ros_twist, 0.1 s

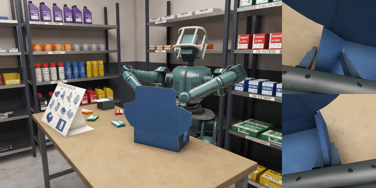R 555 -115 829, 38 0 -92, -1 -100 0, 9. L 569 110 852, 43 1 -90, -2 -100 -2, 60. Base. Camera 1593 477 1303, -85 -48 -20, -49 87 -1

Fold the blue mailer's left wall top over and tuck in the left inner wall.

right_twist: {linear: {x: 0.000, y: 0.000, z: 0.000}, angular: {x: -0.04, y: 0.00, z: 0.02}}
right_gripper: {position: 0.000}
left_twist: {linear: {x: -0.020, y: 0.011, z: -0.028}, angular: {x: 0.04, y: -0.01, z: 0.00}}
left_gripper: {position: 0.022}
cmd_vel: {linear: {x: 0.000, y: 0.000}, angular: {z: 0.00}}
